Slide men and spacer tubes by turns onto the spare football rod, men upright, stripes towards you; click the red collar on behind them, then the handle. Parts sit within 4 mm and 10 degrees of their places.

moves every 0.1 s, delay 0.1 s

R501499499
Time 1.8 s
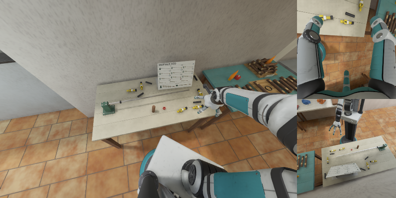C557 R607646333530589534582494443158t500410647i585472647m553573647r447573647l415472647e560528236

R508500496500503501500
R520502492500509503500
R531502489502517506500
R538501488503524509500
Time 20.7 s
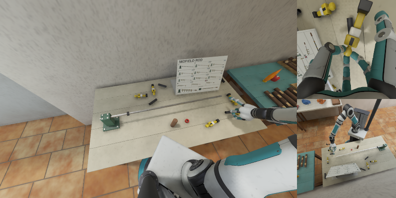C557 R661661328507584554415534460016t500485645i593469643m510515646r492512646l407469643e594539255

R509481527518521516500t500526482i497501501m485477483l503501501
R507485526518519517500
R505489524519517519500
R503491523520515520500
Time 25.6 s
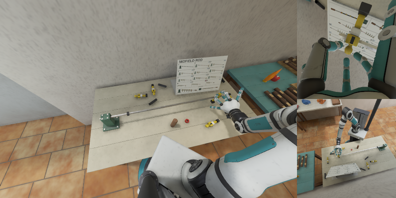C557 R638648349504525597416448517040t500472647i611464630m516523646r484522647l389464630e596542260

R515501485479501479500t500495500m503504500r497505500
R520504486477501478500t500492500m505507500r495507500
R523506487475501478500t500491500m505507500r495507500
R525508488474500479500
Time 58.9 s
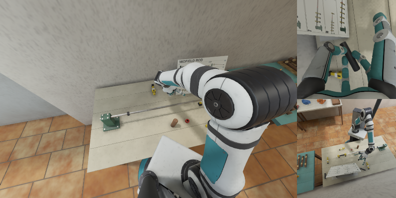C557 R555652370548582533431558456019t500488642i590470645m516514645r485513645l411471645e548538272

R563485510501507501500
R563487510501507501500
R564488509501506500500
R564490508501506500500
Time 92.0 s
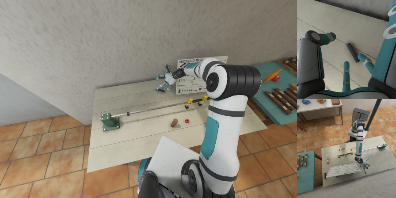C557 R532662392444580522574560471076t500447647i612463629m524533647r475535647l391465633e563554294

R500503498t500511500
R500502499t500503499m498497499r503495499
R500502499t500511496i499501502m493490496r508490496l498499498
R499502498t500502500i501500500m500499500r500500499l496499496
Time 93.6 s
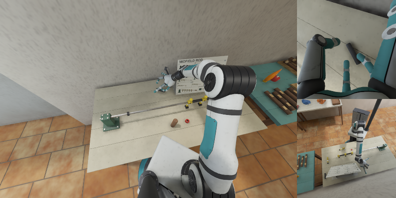C557 R531667392444580521575560472059t500462646i613463629m522531646r478530647l387464629e562556296

R500499499
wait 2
R498511500
R495522501
R494526502
R495520501
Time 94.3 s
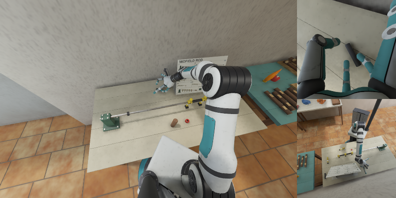C557 R530672392444580521575560472059t500462646i613464629m522531646r478530647l387464629e562558299

R497511499
hold
hold
R502499499t500501500m499499500r501498500
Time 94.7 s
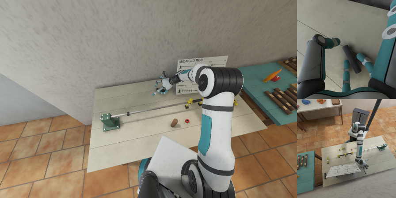C557 R529678393444580521575560472059t500462646i613464629m522531646r478530647l387464629e561562301

R502500499t500505500m497496500r503495500
R502501498t500508500m495493500r505493500
R502501498t500511500m494491500r507491500
R502500498t500511500m493490500r507491500
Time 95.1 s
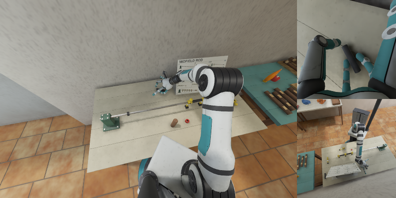C557 R529678392444580521575560472051t500466646i613464629m520528646r480527647l387464629e562562301

Rt500511500m493490500r507490500
Rt500500499m499500499r501499498
Rt500500498i497501503m498500498r503499497l503501502
Rt500502496i495501504m496498496r505497495l506502505
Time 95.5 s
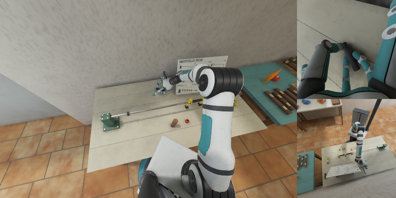C557 R529679392444580521575560472031t500478646i613464629m516518647r484518648l387464629e562562301

Rt500506496i494502505m495496496r506495496l506502505
Rt500506498i494502505m494495497r506495497l506502505
Rt500504499i494502505l506502505
Ri494502505l506502504
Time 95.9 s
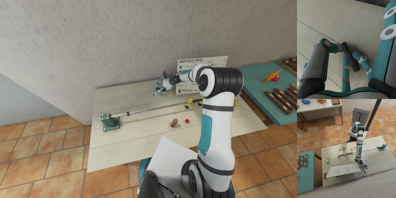C557 R529679392444580521575560472028t500480643i608465633m516518645r485517645l393465634e562562301

R501497498i494502504l506502504
R502487497501500500500i494502504l506502504
R504473496503501500500i494502504l507502504
R509458492505502500500i493502504l507502504
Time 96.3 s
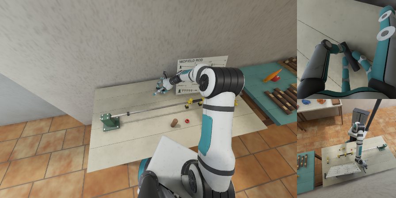C557 R530677392444580521575560473025t500483642i600467639m516516644r485515644l400468639e562560300

R515450487505503500500i493502504l507502504
R521446483505504500500i494502503l505502503
R527446479505505500500i495502503l505502503
R533449476505506500500
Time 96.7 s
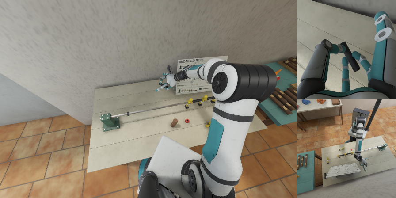C557 R536657388445578530574562474025t500483642i593470643m516516644r485515644l408470644e563547287

R537453474505509499500
R541457473505514499500l501500500
R544461473506519500500i499500500
R547466474507524501500
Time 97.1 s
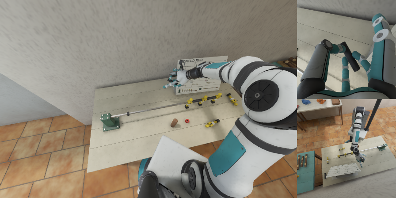C557 R549639379450576541571564470025t500483642i590471645m516516644r485515644l411471645e565535266

R549470474508529502500
R551474475508532502500
R553478476508533502500
R556482479507533502500
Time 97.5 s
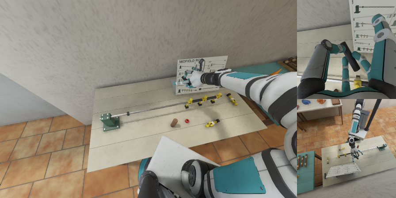C557 R572624368472568568552570451025t500483642i589471645m516516644r485515644l411471645e562529243

R559486480506533503500
R561490483505533503500
R562494485504533504500
R562499488503533505500
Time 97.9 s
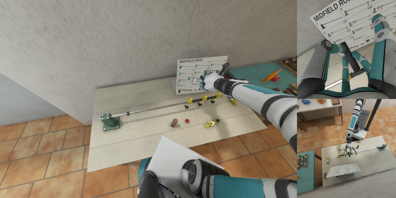C557 R597617360505560580522577440025t500483642i589471645m516516644r485515644l411471645e558528231

R563503490502532506500
R563507493501532506500
R563510495500532507500
R562514498500532508500
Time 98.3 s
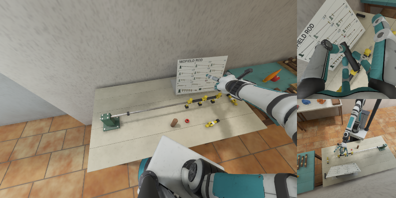C557 R621618356532559574491580440025t500483642i589471645m516516644r485515644l411471645e560528235

R561518501500532509500
R558524504499532510500
R555529506499532512500
R547535508500532513500
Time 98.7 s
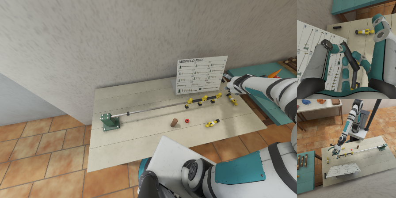C557 R647625355554565554455576453025t500483642i589471645m516516644r485515644l411471645e570531250

R537539510500530513500
R520543510499526513500
R504543508497520512500
R491534505497510508500
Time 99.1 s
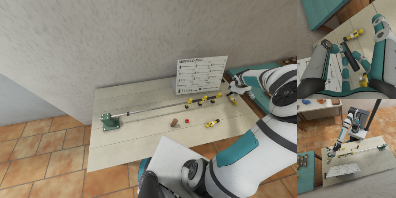C557 R666643358557578525423562482025t500483642i589471645m516516644r485515644l411471645e583540269

R486521502497502504500
R490509499
R497503499
hold
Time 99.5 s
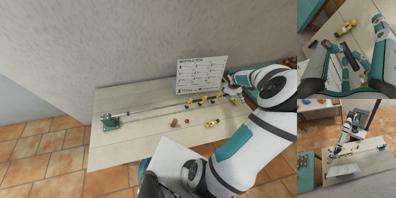C557 R662654359553583517417555487025t500483642i589471645m516516644r485515644l411471645e585544276

hold
hold
hold
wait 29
R494499497500500501500
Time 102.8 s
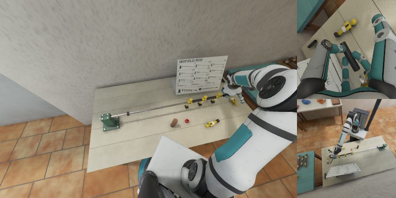C557 R662654359553583517417555487025t500483642i589471645m516516644r485515644l411471645e585544276

R488499496500500502500
R486498496
R487499496500500501500
R484500495
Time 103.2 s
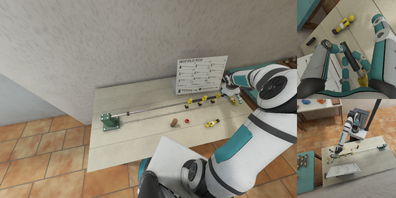C557 R658654358551584517417553486025t500483642i589471645m516516644r485515644l411471645e583543275

R479500494
R473498493
R470499492
R468499492
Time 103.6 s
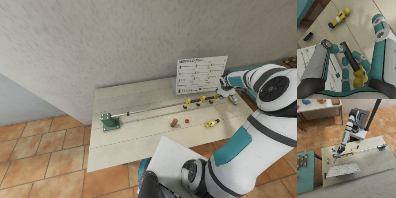C557 R649654356551584517416553486024t500483642i589471645m516516644r485515644l411471645e579541273

R469499492
R472499493
R477499494
R487500496
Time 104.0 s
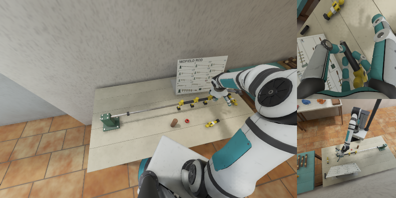C557 R636654354551584517417553486025t500483642i589471645m516516644r485515644l411471645e574537269

hold
hold
hold
hold
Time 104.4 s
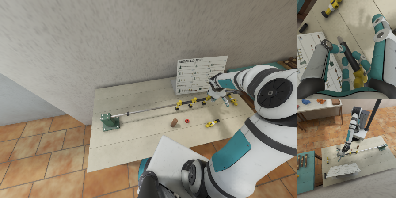C557 R632654353551585517416553486025t500483642i589471645m516516644r485515644l411471645e572537268

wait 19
Rm495499498
Rt500497501i504499498m497501499r504500499l496499498
Rt500491503i512496493m500506501r500506501l486496492
Rt500485504i521493487m504510502r496511502l478493486
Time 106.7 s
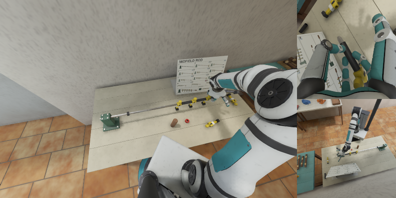C557 R632654353551585517416553486026t500482643i590471644m516516644r485515644l410471644e572537268

Rt500486503i517495489m504511502r496512502l482494488
R500499498t500491502i512496491m504510502r496511502l487496490
Ri505498495m502505501r498505501
Ri504499496m501501500r499501500l497499497
